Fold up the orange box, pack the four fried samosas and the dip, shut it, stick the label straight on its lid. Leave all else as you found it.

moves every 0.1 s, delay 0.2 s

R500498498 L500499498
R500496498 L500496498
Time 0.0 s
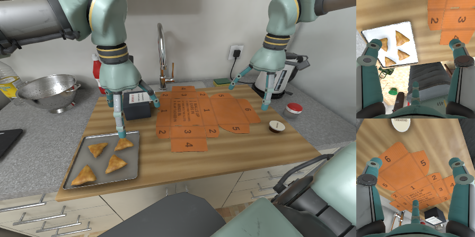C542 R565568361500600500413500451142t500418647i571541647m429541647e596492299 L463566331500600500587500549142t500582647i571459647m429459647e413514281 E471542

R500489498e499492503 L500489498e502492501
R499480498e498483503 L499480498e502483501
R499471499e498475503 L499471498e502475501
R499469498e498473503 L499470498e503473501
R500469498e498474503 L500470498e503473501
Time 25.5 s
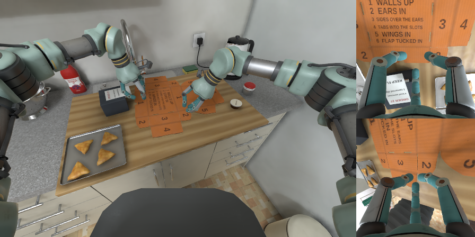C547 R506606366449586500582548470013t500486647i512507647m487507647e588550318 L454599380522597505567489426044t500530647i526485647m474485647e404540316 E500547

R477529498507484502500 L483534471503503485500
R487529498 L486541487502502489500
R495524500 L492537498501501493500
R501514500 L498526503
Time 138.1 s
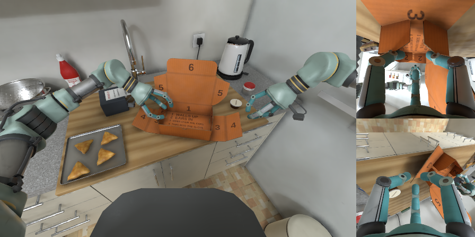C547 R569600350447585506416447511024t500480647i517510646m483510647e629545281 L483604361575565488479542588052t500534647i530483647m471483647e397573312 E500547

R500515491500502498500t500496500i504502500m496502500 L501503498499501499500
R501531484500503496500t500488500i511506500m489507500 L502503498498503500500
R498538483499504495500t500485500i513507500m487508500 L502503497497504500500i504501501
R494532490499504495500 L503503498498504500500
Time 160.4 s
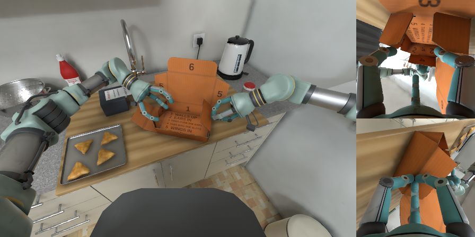C547 R533604351426566513435425512006t500487644i509504644m491503643e623555290 L483600358577551462504555583087t500552647i545474647m455474646e406571316 E500547

Rt500522487i474486478m526486479 L498501497504502498500
Rt500515491i481490485m519490485
Rt500509495i488494492m512494492 L499500497501500499500
Rt500502498i496497497m504498497 Li501501500
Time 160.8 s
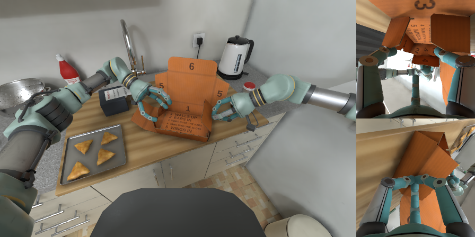C547 R533604351426566513435425512000t500492643i505501641m494501641e623555290 L481600358576551459512551585087t500552646i544473647m455474646e407570317 E500547

Rt500496501i504502502m496502502
Rt500495502i505503503m495503503 L500499498t500500501
Li502502500
Rt500505498i494497497m506497497
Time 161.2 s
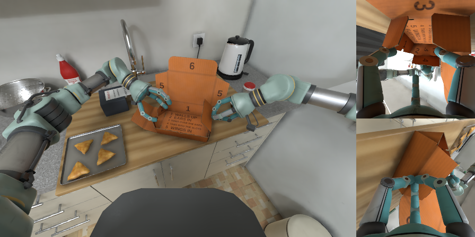C547 R533604351426566513435425512000t500490643i506502642m493501642e623555290 L481601358576551459512550586088t500553646i544473647m455474646e407570317 E500547

Rt500517490i481489485m519490486 Lt500494500i496504500m505503500
Rt500523486i473485477m527486478 L500501499t500489500i490507500m511506500
Rt500516490i480489484m520490484 L500502499t500489499
Rt500509495i488493492m512494492 L500502500501500499500t500488500i490506500m510506500
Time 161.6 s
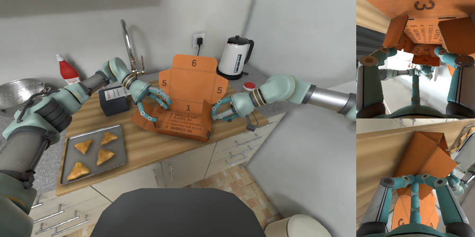C547 R533604351426566513435425512000t500491643i506502642m494501642e623555290 L481601358576551459512551585086t500552647i544474647m456475646e407570317 E500547

Rt500502499i495497498m504498498 Lt500488500i490507500m510506500
Rt500496501i503502502m496502502 L499500500501499499500t500493499i491506498m509505498
Rt500495502i505503503m495503503 L499500500t500482494i477514491m523513491
L499501500501499499500t500472488i467519481m533519482
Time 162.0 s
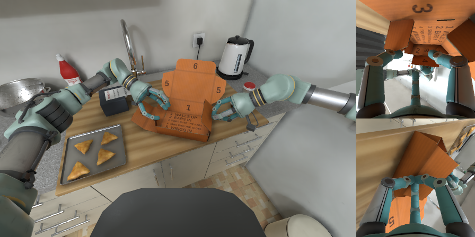C547 R533604351426566513435425512000t500491643i506501642m494501642e623555290 L482602358576551460512550586058t500537647i532481647m468482647e408571317 E500547

Rt500504498i495497497m505498497 L500501499502500499500t500474489i470517483m530517483
Rt500516491i481490486m519490486 L500501499t500510505i513492507m487492507
Rt500523485i473485476m527485477 L499500499502500499500
Rt500519488i477487480m523488481 L499501500502499499500
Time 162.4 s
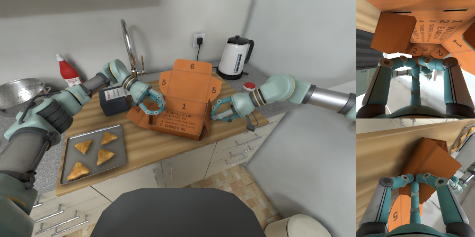C547 R533604351426566513435425512005t500487644i509503644m491503644e623555290 L482602359577550461512549586000t500511637i505498635m494498635e407572317 E500547

Rt500512493i484491488m515492489 L499501500503499499500
Rt500505497i492495495m508496495 L499501499503499499500t500501500i504498501
Rt500499500i499500500m500500501 L499501499503499499500
Rt500494502i505503503m494503503 Lt500500499
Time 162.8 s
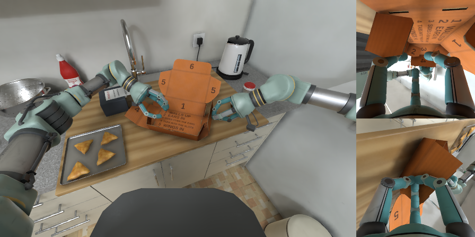C547 R533604351426566513435425512000t500492642i505501641m495501641e623555290 L482603359578551463512547588042t500530647i525485646m475485646e407572316 E500547

L500501499501500499500t500501500
Rt500498501i503501501m497502501
Rt500511495i488493491m512494492 Li501500500
Rt500521488i476487480m524487481
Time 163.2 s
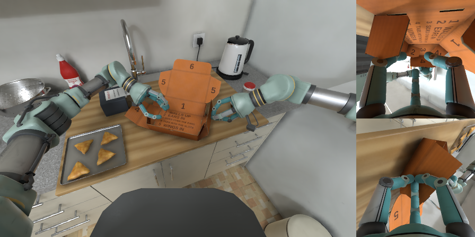C547 R533604351426566513435425512005t500487644i509503644m491503643e623555290 L481604359578551464512544589044t500530646i526485647m474485647e406573316 E500547

Rt500522487i474486478m526486479 L499499498
Rt500515491i481490485m519490486
Rt500509495i488494492m512494492 Li501501500
Rt500502499i495498498m504498498
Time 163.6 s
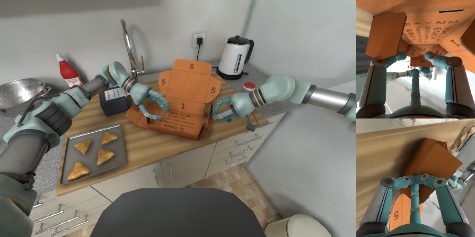C547 R533604351426566513435425512000t500492642i505501641m495501641e623555290 L482604359578551464512544589044t500530647i526484647m474485647e406573316 E500547

Rt500496501i503502502m496502502 L500499498
Rt500495502i505503503m494503503 L500499497
hold
Rt500504498i495497497m505497497
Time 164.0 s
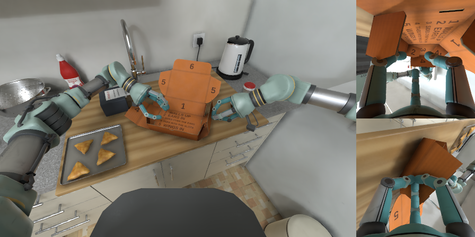C547 R533604351426566513435425512000t500490643i507502642m494502642e623555290 L482604359578551464512544589044t500530647i527485647m474485647e406573316 E500547

Rt500516491i481490486m518490487
Rt500523486i472485477m527485478
Rt500518488i478488481m522488482
Rt500511493i485492489m515492489
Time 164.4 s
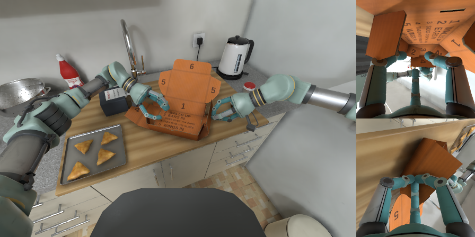C547 R533604351426566513435425512000t500491643i506501642m494501641e623555290 L482604359578551464512544589044t500530647i527485647m474485647e406573315 E500547

Rt500505497i493496495m507496496
Rt500498501i500500501m499501501
Rt500495502i505503503m494503503
Ri505503503
